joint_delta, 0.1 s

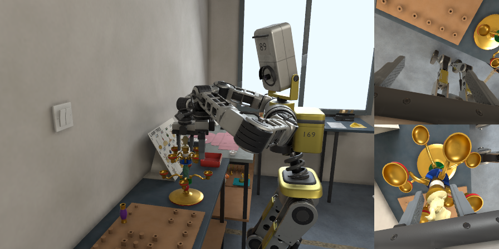R joints 107 0 -105 72 -69 82 -23, 459 54 253, 0 0 -100, -100 -2 0, 48. L joints 118 73 -93 123 110 -105 62, 328 295 334, 0 0 -100, 18 -98 0, 110. Torso joints 419. Base. Camera 126 1268 674, 25 -94 -24, -97 -25 -1

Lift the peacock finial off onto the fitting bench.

R513496481499521488749500 B500500500
